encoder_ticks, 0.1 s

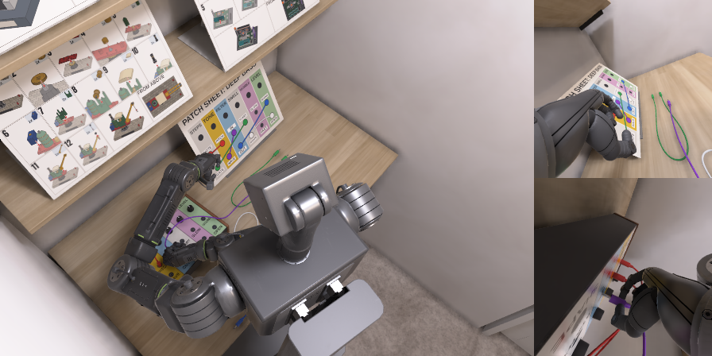R joints 18 9 -75 88 -41 -15 -12, 392 189 891, 88 34 -33, -34 94 7, 2, tips 16 28 90, 19 46 91, 5 37 53, -8 36 46, -19 36 43. L joints 43 23 -57 99 56 -53 10, 493 -62 1004, -7 -32 -95, -63 75 -21, 12, tips 14 -22 90, 14 -57 91, 5 -36 62, -9 -34 55, -18 -32 50. Torso joints 841. Base. Camera -154 258 2187, 39 -32 -86, -56 -83 6
2258,2151,1194,3045,1581,1883,1912,2,16,28,90,19,46,91,5,37,53,-8,36,46,-19,36,43,2542,2309,1394,3172,2683,1446,2161,12,14,-22,90,14,-57,91,5,-36,62,-9,-34,55,-18,-32,50,841,0,0,2048

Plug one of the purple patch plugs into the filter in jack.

2254,2150,1198,3038,1576,1888,1914,0,19,41,83,18,34,83,5,37,53,-9,36,47,-18,36,42,2543,2308,1394,3171,2684,1446,2160,12,14,-22,90,14,-57,91,5,-36,62,-9,-34,55,-18,-32,49,841,0,0,2048
